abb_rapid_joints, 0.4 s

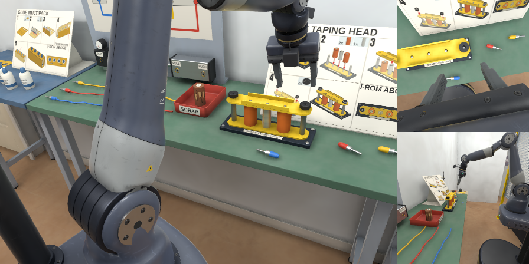R joints 1 29 75 0 59 157, 592 -14 209, 28 -1 -96, 36 -93 12, 70. Torso joints 470. Camera -81 -358 565, 57 61 -56, 68 -72 -9
MoveAbsJ [1.4,29.2,75.4,-0.3,59.1,156.6], vmax, fine, tool0;
g_MoveTo 69.7;
Set_torso [469.9];

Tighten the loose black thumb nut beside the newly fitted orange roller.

MoveAbsJ [1.6,25.0,80.8,-0.1,54.3,153.6], vmax, fine, tool0;
